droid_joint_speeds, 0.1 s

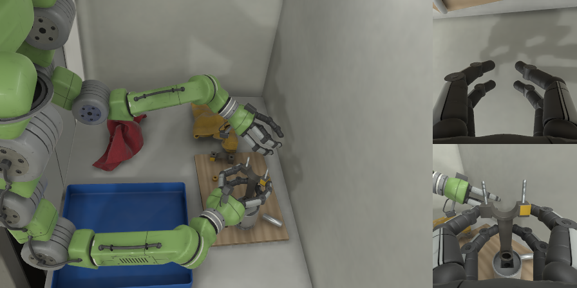R joints 13 -16 18 104 98 -68 38, 555 -92 186, 73 69 0, 69 -73 -1, 67, tips 18 -41 146, 18 42 146, -18 17 146, -18 -16 146. L joints -5 -23 66 65 41 -58 -93, 659 68 155, 80 -39 -46, 38 92 -13, 30, tips 18 23 146, 18 -23 147, -18 -23 147, -18 23 147. Torso joints 678. Base. Camera 275 -760 1011, 18 69 -71, 98 -15 10

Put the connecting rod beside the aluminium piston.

[0.01, 0.01, -0.01, -0.02, 0.01, 0.04, -0.02, 0.59, 0.000, 0.000, 0.000, 0.000, 0.000, 0.000, 0.000, 0.000, 0.000, 0.000, 0.000, 0.000, -0.07, 0.28, 0.14, -0.38, 0.24, -1.06, -0.18, 0.76, 0.000, 0.000, 0.000, 0.000, 0.000, 0.000, 0.000, 0.000, 0.000, 0.000, 0.000, 0.000, 0.000, 0.000, 0.000, 0.00]
